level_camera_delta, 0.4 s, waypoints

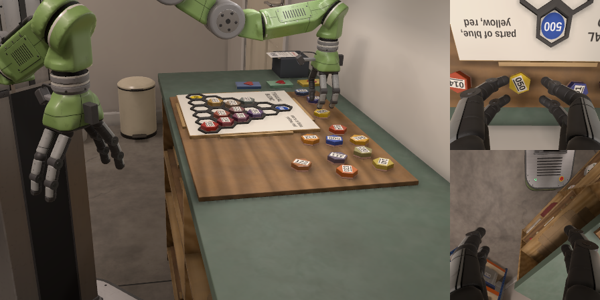R -239 407 819, 0 100 0, 59 0 81, 126, tips 18 -74 147, 18 74 147, -18 74 147, -18 -74 147. L 291 495 1504, -1 100 0, -17 -1 99, 52, tips 18 34 147, 18 -34 147, -18 -34 146, -18 34 146. Base. Camera 554, 1 40 92, 100 -2 0

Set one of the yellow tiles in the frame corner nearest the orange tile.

R499500500500500500500 L520511491500512498501t500500500i500500500m500500500r500500500 B500500500
